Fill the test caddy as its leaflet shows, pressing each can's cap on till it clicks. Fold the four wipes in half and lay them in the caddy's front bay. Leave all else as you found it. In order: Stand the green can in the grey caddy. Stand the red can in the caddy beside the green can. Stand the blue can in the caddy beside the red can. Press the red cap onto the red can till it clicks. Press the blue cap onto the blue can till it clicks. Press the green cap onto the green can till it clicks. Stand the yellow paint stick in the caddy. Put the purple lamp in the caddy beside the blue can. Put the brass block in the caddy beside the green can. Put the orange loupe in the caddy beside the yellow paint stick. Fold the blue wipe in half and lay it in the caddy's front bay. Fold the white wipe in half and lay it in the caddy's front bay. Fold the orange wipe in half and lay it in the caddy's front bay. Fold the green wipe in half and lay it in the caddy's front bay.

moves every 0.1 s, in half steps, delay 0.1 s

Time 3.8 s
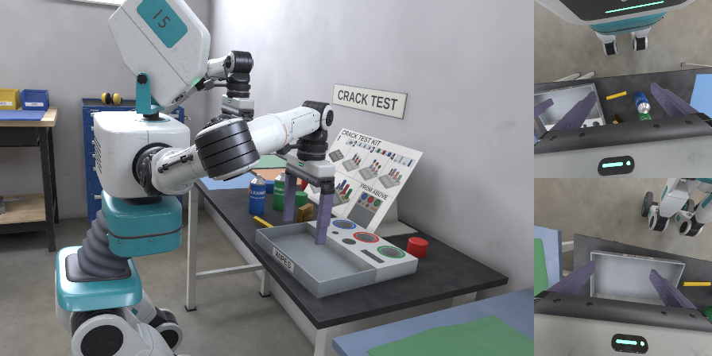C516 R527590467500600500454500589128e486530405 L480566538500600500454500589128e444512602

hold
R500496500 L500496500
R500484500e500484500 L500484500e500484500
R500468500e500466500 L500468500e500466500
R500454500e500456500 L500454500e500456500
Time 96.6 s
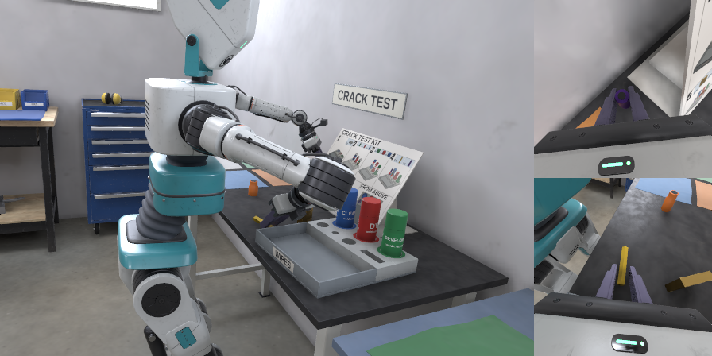C516 R508616536458571557581501559024e530547425 L574604651556582488478500402026e462534656

R500500500500500500496
hold
R500500500500500500496
hold
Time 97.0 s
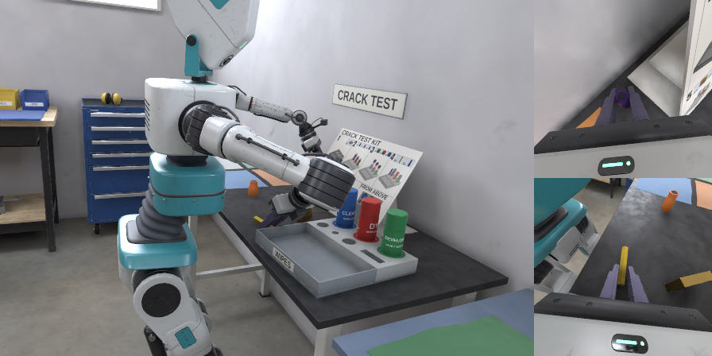C516 R508616536458571557581501559017e530547425 L574604651556582488478500402026e462534656

R500500500500500500496
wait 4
R500484500499500498500
R502466499498500497500
R503450498495500494500e503466498
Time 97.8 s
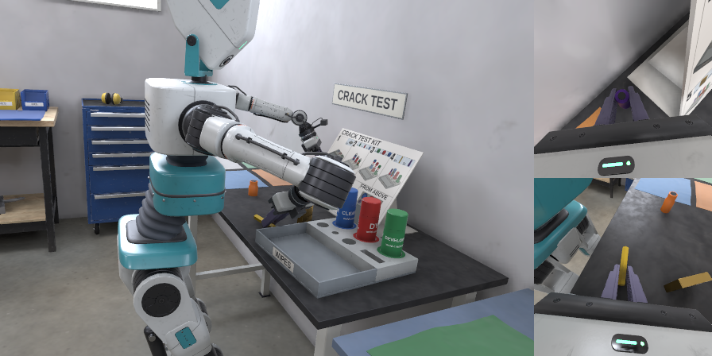C516 R508612536459572556581500559017e530546425 L574604651556582488478500402026e462534656

R505442496491498492500
R511450491487492487500
R519462488484488482500
R523470484481486479500
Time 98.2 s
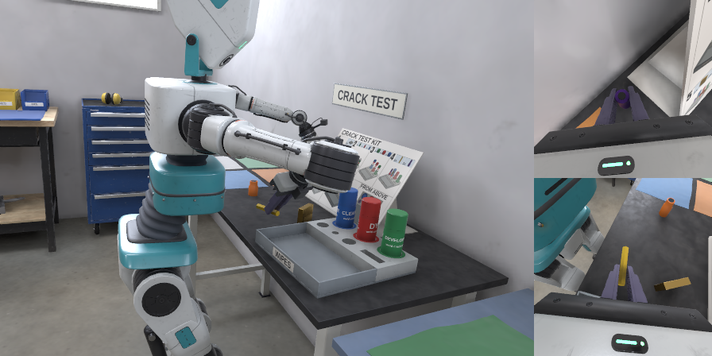C516 R511602534464580548578498563017e533538427 L574604651556582488478500402026e462534656

R525472483481484479500
R525474483480484480500
R525474483478484479500
R526474482480484478500
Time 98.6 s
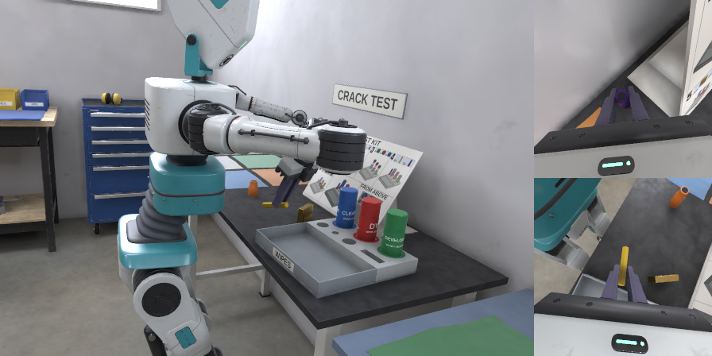C516 R516596530474592530569496572017e537530434 L574604651556582488478500402026e462534656

R528474483480484478500
R528474483480486478500
R528472483480486478500
R526472482481484479500
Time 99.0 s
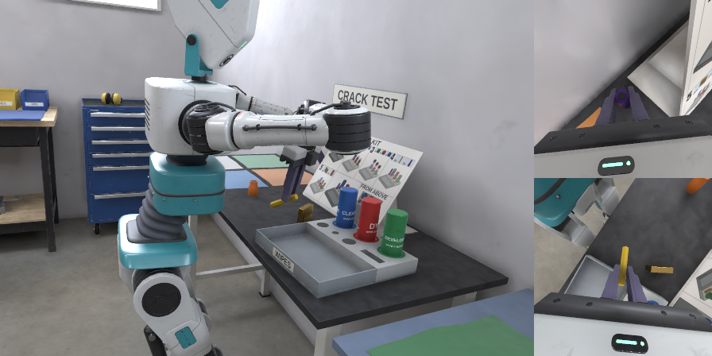C516 R523590526488598514560496580017e540522442 L574604651556582488478500402026e462534656

R526474482480484478500e506458536
R529480485481484476500
R532486485484484477500
R536492484487484474500
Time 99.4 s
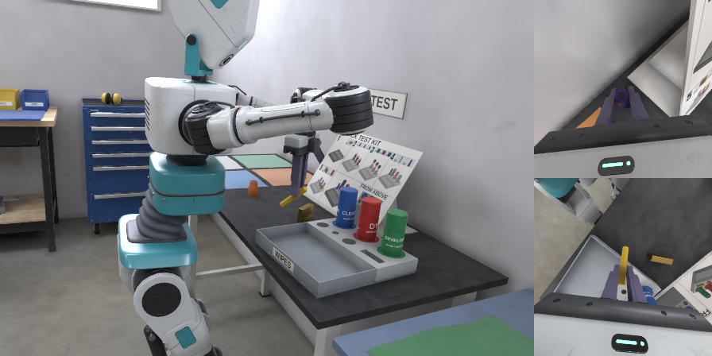C516 R529585522504600500549498587017e541515449 L574604651556582487478500402026e462534656

R536496484491484472500
R536500484491484472500
R537500486491484472500
R536500487491486472500
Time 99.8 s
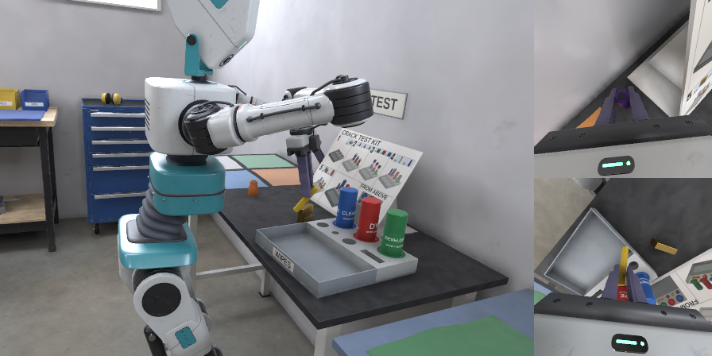C516 R537585519526596494537496593017e541512451 L574604651556582488478500402026e462534656

R537498486491486472500
R537498486491484472500
R536498487491484472500
R536498487491484472500
